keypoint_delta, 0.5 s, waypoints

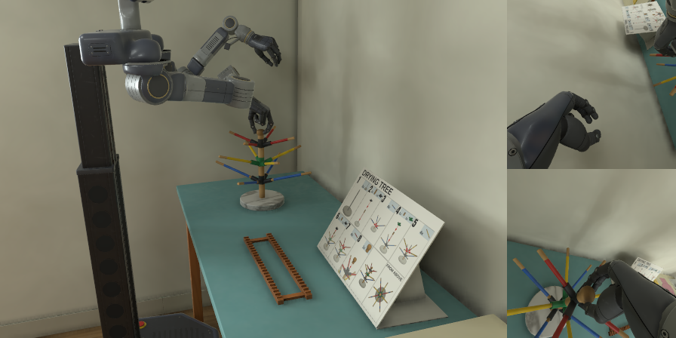R 17 416 1701, 0 100 -1, 97 0 -26, 24, tips 10 27 123, 24 66 125, 7 65 124, -9 40 58, -21 39 53. L 80 184 1935, 52 81 25, -66 20 72, 18, tips 15 -30 124, 24 -64 126, 6 -64 125, -10 -40 66, -21 -39 60. Base. Camera 718, -1 32 95, 100 3 0

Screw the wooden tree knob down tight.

R500500500514501497488501504t505501500i499499500m499500500r499503497l500502498 L501500500496501503502500497t500500500i500499500m500500500r500500500l500500500 B500500500
